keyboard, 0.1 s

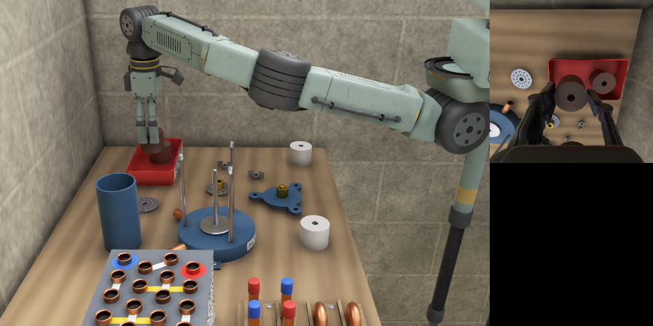R -217 455 1070, 0 100 0, 1 0 100, 54. Base. Camera 568, 0 45 89, 100 0 0

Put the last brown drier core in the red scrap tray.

> d1 f8 w1 x6
